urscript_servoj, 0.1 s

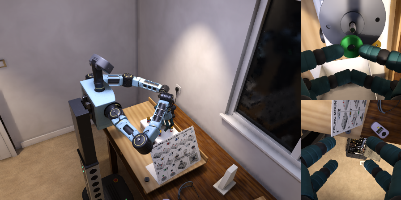R joints 110 90 -82 124 106 -113 115, 336 -372 570, 0 0 -100, 20 -98 0, 38, tips 19 -27 131, 19 28 131, -19 27 131, -19 -27 131. L joints 81 -6 -88 48 -98 87 46, 538 -51 368, -2 1 -100, 99 -14 -2, 15, tips 19 16 109, 19 -15 108, -19 -5 108, -19 5 108. Torso joints 925. Base. Camera -323 -1265 1607, 42 68 -60, 86 -51 3
servoj([1.9277, 1.5772, -1.4385, 2.1592, 1.8486, -1.9752, 2.0025]) # right
rq_move(167) # right
set_thumb([0.019, -0.027, 0.131]) # right
set_index([0.019, 0.028, 0.131]) # right
set_middle([-0.019, 0.027, 0.131]) # right
set_ring([-0.019, -0.027, 0.131]) # right
servoj([1.4166, -0.1033, -1.5303, 0.8324, -1.7130, 1.5188, 0.7951]) # left
rq_move(221) # left
set_thumb([0.019, 0.016, 0.109]) # left
set_index([0.019, -0.015, 0.108]) # left
set_middle([-0.019, -0.005, 0.108]) # left
set_ring([-0.019, 0.005, 0.108]) # left
set_torso([0.925])
set_base([0.000, 0.000, 0.0000])

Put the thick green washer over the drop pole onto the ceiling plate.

servoj([1.9277, 1.5764, -1.4385, 2.1590, 1.8498, -1.9744, 2.0032]) # right
rq_move(166) # right
servoj([1.4109, -0.1066, -1.5364, 0.8258, -1.7250, 1.5001, 0.7940]) # left
rq_move(254) # left
set_thumb([0.019, 0.006, 0.102]) # left
set_index([0.019, 0.001, 0.094]) # left
set_middle([-0.019, 0.010, 0.094]) # left
set_ring([-0.019, -0.010, 0.095]) # left
set_base([0.000, 0.000, 0.0001])
